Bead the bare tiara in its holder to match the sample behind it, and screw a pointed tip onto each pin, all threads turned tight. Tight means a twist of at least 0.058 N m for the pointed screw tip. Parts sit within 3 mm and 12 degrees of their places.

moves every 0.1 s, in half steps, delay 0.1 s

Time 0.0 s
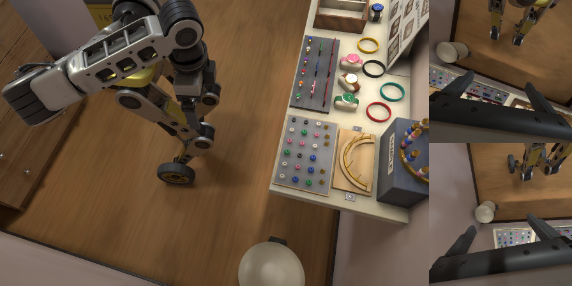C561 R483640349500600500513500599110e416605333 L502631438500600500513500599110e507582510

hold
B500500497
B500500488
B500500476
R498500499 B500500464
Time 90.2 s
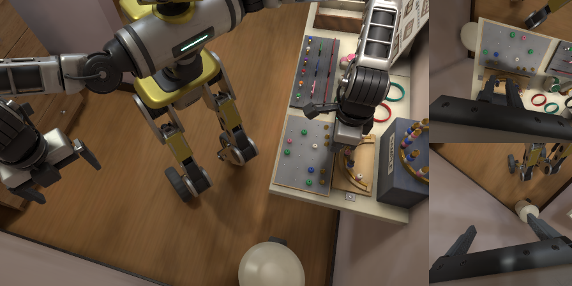C561 R419640306500600500583500556110e362605345 L560672335500600500529500596023e582611403

L470590490500500500503e493532469
L482584492
L489570495
L496550498
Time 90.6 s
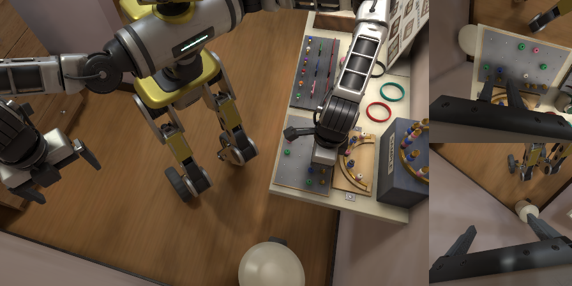C561 R419640305500600500583500556110e362605345 L553690332500600500529499596026e581617396

L500532500
L500514500
L500504500
hold
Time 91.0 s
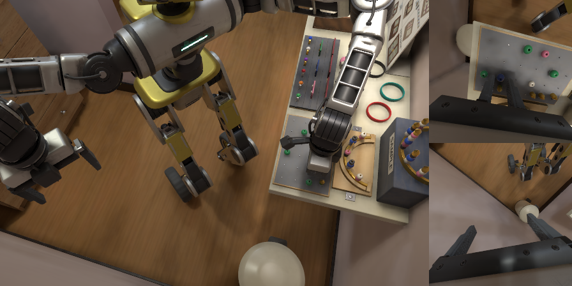C561 R419640306500600500583500556110e362605345 L553698332500600500529500596026e581621395

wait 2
L500510500
L500520500
L500524500
L500518500
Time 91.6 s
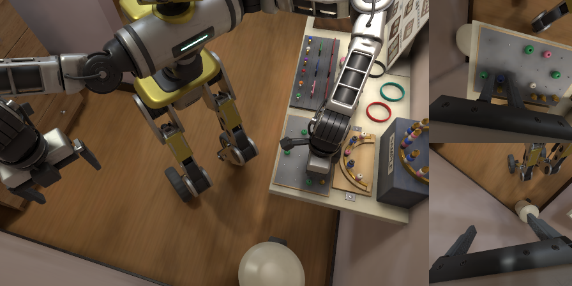C561 R419640306500600500583500556110e362605345 L553700332500600500529500596026e581622395

L500510500
hold
hold
L500500500500500500488
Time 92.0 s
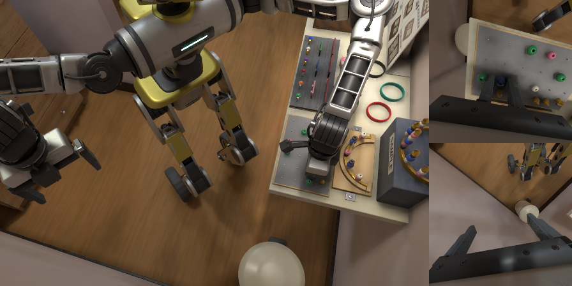C561 R419640306500600500583500556110e362605345 L553702332500600500529500596026e581624394

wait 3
L500500500500500500497
hold
hold
L500488500
L502474501
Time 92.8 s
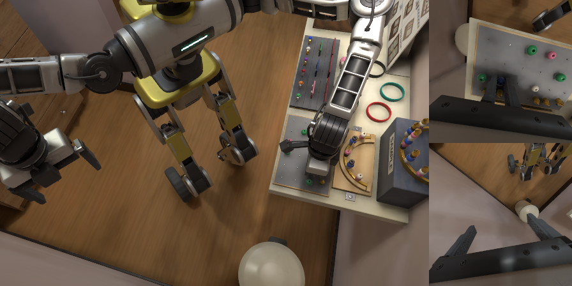C561 R419640306500600500583500556110e362605345 L553702332500600500529500596017e581624394

L511462505
L524456510
L543446516
L559438520
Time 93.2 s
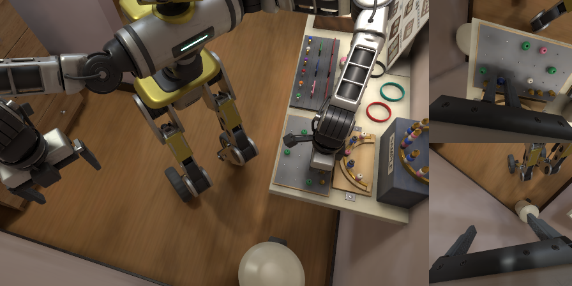C561 R419640305500600500583500556110e362605345 L555695333500600500529500596017e582620397

L568434524
L569438527e514474549
L562448523
L551460519
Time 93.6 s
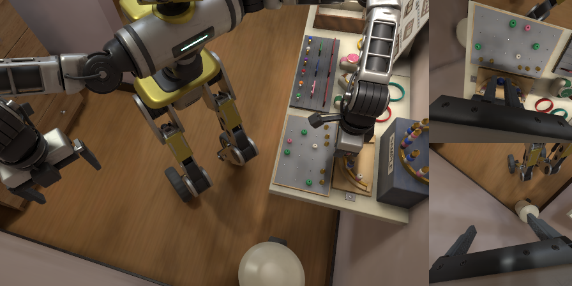C561 R419640306500600500583500556110e362605345 L569682338500600500529500596017e585615407

L534474512
L519486506
L507494503
hold
